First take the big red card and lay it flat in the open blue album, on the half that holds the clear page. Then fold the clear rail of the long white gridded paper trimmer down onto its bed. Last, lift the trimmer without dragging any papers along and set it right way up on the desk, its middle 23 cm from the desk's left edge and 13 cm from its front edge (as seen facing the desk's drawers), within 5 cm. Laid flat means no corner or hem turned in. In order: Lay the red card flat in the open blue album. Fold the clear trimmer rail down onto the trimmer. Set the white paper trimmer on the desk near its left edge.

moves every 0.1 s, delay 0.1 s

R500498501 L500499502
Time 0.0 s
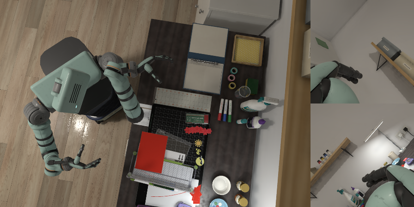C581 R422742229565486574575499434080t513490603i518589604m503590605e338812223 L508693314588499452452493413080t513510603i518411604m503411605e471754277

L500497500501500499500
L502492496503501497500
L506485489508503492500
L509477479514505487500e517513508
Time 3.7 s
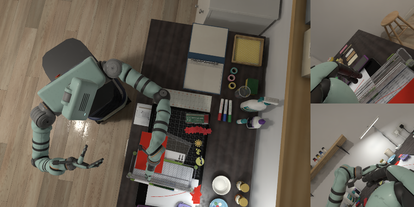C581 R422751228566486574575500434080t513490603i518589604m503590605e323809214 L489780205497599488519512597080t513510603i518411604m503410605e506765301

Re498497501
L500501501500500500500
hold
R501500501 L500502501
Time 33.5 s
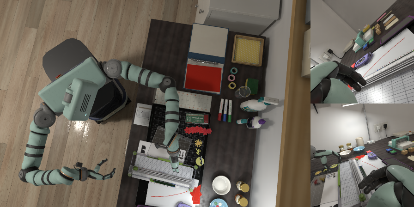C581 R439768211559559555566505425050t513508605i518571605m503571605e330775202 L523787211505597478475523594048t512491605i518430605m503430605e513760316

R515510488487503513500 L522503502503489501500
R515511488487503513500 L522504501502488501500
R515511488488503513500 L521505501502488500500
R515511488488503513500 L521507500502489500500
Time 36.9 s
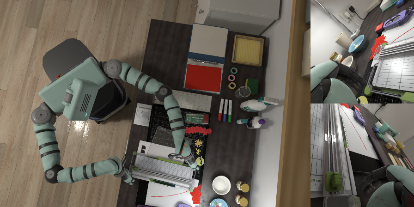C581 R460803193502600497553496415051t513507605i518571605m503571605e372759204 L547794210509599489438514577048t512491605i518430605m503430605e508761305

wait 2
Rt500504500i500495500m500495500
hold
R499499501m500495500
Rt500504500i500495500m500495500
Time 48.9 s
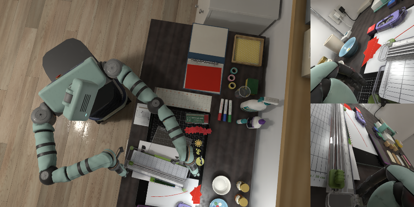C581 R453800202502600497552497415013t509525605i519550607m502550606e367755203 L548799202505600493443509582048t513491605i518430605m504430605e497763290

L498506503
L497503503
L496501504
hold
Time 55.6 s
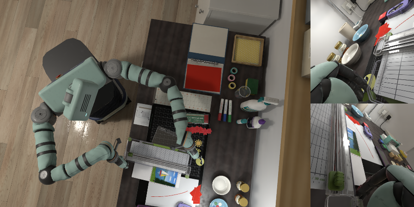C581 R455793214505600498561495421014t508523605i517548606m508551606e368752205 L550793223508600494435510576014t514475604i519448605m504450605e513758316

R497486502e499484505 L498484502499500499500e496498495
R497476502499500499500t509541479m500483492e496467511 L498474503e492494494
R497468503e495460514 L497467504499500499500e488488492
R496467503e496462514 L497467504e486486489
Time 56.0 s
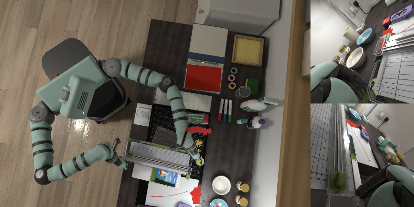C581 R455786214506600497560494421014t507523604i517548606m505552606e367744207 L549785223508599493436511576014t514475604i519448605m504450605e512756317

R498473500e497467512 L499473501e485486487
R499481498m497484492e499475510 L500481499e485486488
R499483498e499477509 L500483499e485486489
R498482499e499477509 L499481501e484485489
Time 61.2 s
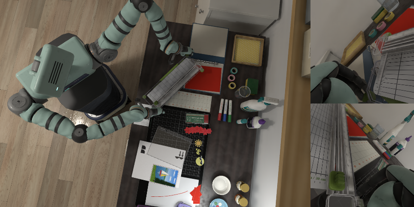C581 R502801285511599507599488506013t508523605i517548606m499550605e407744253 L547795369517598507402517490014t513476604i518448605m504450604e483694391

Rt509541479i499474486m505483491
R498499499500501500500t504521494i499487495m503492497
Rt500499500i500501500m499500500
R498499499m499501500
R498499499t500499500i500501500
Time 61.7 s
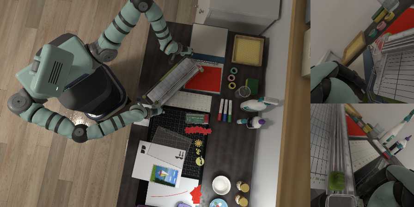C581 R502802285511599507599488506015t508522605i517549606m500550606e407744253 L547795369517598507402517490014t513476604i518448605m504450604e483694391

Rt500499499i500501499m500502499
Rt500497499i500502499m499503499
Rt502494500i500510499m501508500
R498497500t503491500i500516499m502512500
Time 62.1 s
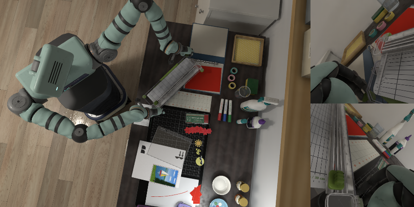C581 R502802285511599507599488506019t508520604i518552606m499552605e407744253 L547795369517598507402517490014t513476604i518448605m504450604e483694391

R497490500t504486500i500518499m502515500
R496481497500501500500t503491500i500511500m502511500
R489471488500504500500t502496500i500504500m502507500
R480463480500507500500m502503500
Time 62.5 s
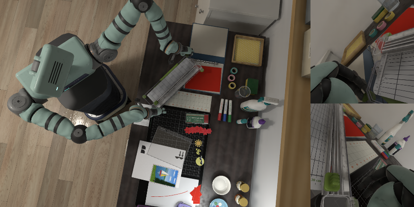C581 R502798284511599507599488505047t512508604i518570605m501567605e407742252 L547795369517598507402517490014t513476604i518448605m504450604e483694391

R474462473500509500500
R471465469500511500500t500501500m501500500
R471467468500511500500
R471468469500511501500
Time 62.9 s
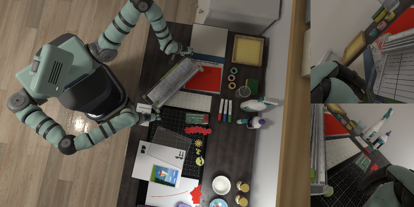C581 R492783273513599505599487492049t513508604i518570605m503570605e398729239 L547794369517598507402517490014t513475604i518448605m504450605e483694391

R475472474500510501500
R480477480500507501500
R485483485500505501500
R489488489500504501500
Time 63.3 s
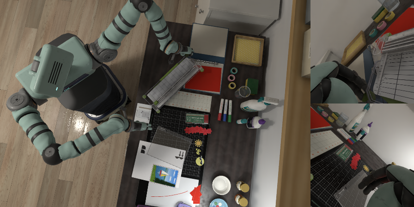C581 R482772262514599503597487478048t512509604i518570605m503570605e388719231 L547794369517598507402517490014t513475604i518448605m504450605e483694391

R494493495500502500500
R497496499
R498498500 Lt502464481
hold
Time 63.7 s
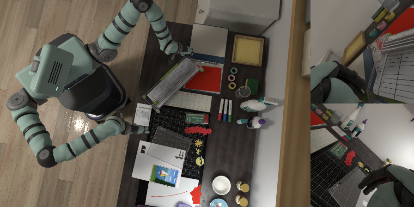C581 R479769259513599503596488475048t512509604i518570605m503570605e385717229 L547795369517598507402517490014t513475604i518448605m504450605e483694391

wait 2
L498496506501499500500
L498495511
L498494518501498500500
L498493523502497499500
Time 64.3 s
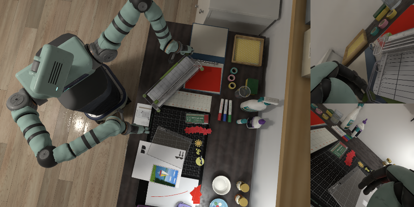C581 R479769259513599503596488475048t512509604i518570605m503570605e385716229 L547794372516598508402517489014t513475604i518448605m504450605e482694391

L497493525502496499500
L496494526501496499500
L495495527501496499500
L494496526501496499500
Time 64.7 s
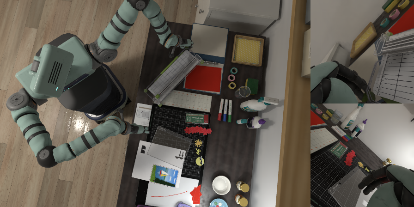C581 R479769259513599503596488475048t512509604i518570605m503570605e385716229 L546792382517598511403519483014t512475604i518448605m504450605e479691392

L493498526501496500500
L493499526500496500500
L492500525500496500500
L490501525500495501500
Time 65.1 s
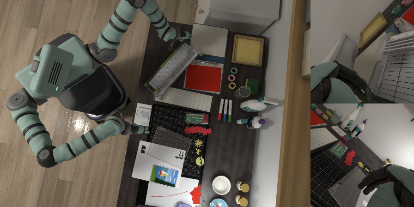C581 R479769259513599503596488475048t512509604i518570605m503570605e385717229 L544792394517598512404519477014t512475604i518448605m504449605e477691394

L489501524499495501500
L488501523499495501500
L486502522499494501500
L485502521499494501500e494503510
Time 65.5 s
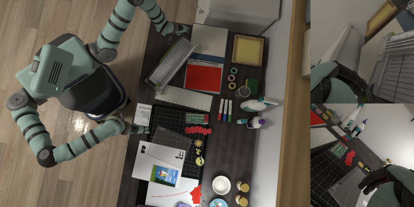C581 R479769259513599503596488475048t512509604i518570605m503570605e385717229 L540794404514598512406517470014t511475604i518448605m504449605e475691396

L483502520499494501500
L481502520499494501500
L480503518499494500500
L479504516499494500500t505464481i498527486
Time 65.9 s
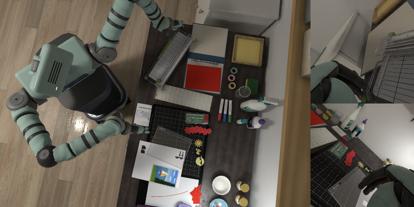C581 R479769259513599503596488475048t512509604i518570605m503570605e385716229 L533796413512599512409515461014t511475604i518448605m504449605e472691400

L479505515499493501500
L478505513499493501500
L477506511498493501500
L478506510498494502500
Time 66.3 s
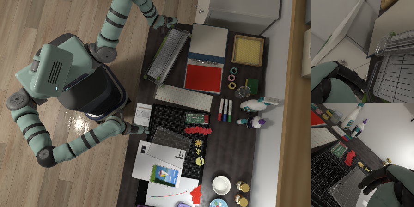C581 R479769259513599503596488475048t512509604i518570605m503570605e385717229 L525799419510599511414514452014t511475604i518448605m504449605e469692403

L480505508498495502500
L483504506498495501500
L487503504499496500500
L491501503499498500500
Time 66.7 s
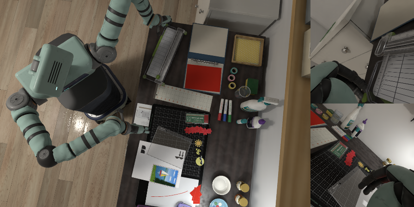C581 R479769259513599503596488475048t512509604i518570605m503570605e385716229 L516802423507599508418511444014t511475604i518448605m504449605e467693405

L494500502
hold
hold
hold
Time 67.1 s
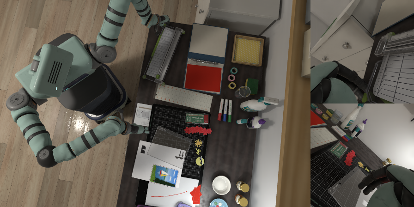C581 R479769259513599503596488475048t512509604i518570605m503570605e385717229 L514804423507599507419510442014t511475604i518448605m504449605e466694406

L499497501500500500500
hold
L499496502
L499496504t506464481
L500496507
L500497508500501500500
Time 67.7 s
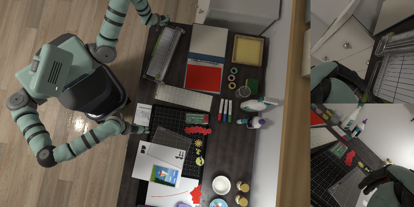C581 R479769259513599503596488475048t512509604i518570605m503570605e385716229 L514803424507599507419510442014t511475604i518448605m504449605e466693406

L500498508
L500499507500501500500
L499499505
L499499503
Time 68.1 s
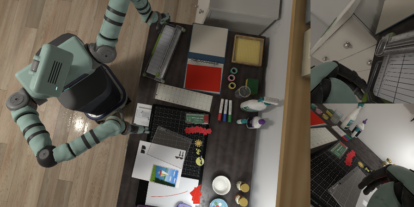C581 R479769259513599503596488475048t512509604i518570605m503570605e385716229 L515803427507600507418510443014t512475604i518448605m504449605e465694407

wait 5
L499498500
hold
hold
L499498500t505472488i499521490m501509496
Lt502490497i499507498m500503499
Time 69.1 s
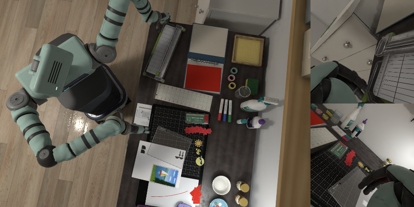C581 R479769259513599503596488475048t512509604i518570605m503570605e385717229 L515804428507600507418510443014t512475604i518448605m504449605e465694407

Lt500501500i501500500m500499500
Li502499500
Lt501501500i501498500m500498500
Lt501501500i500498500m500498500
Lt501504500i500494500m500494500
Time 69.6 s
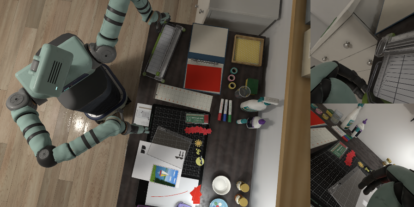C581 R479769259513599503596488475048t512509604i518570605m503570605e385717229 L515804428507600507418510443020t511479604i518446605m504447605e465694407

Lt501510500i500489500m500489500
Lt502516500i500485500m500485500
Lt502517499i500488500m500487500
Lt502515499
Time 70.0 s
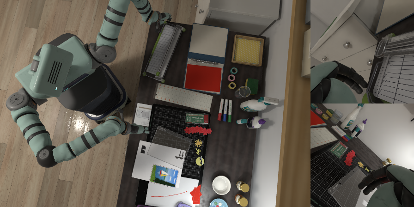C581 R479769259513599503596488475048t512509604i518570605m503570605e385717229 L515804428507600507418510443042t513489604i518433605m503434605e465694407

Lt501510499
hold
Lt500502500
L499498500t499499500
L498497500t499498501
L498496500t499495501
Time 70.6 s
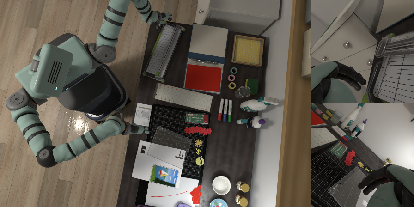C581 R479769259513599503596488475048t512509604i518570605m503570605e385717229 L515804428507600507418509443058t514500604i518429605m503429605e465694407

L499496500t499494501
L499496500t500495500
L499493501
L499490501
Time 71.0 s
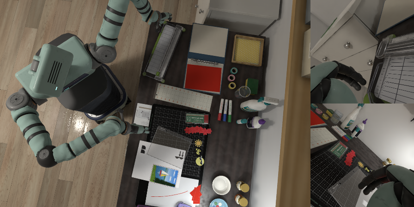C581 R479769259513599503596488475048t512509604i518570605m503570605e385717229 L515803428507600507418510443052t513494604i518429605m503429605e465693407

L499489500e501492492
L499489500e504492490
L499493500e504496493
Le503499497
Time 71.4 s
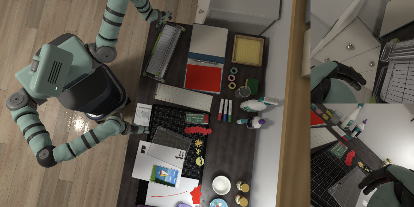C581 R479769259513599503596488475048t512509604i518570605m503570605e385717229 L515799428507600507418510443051t513493604i518429605m503429605e464690404

hold
hold
R498495500 L498496501
R498488501e499489505 L498490501499500499500e498493506
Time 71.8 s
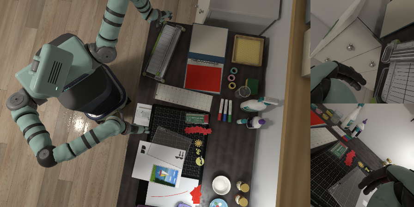C581 R479769259513599503596488475048t512509604i518570605m503570605e385717229 L515798428507600507418510443051t513493604i518429605m503429605e464690403

R498479502e498477510 L498482501e495486513
R497472502499500499500e497470513 L498476502e492480517
R497471501e496470512 L498473501e491479515
R498474500e497473512 L499473500e493479512
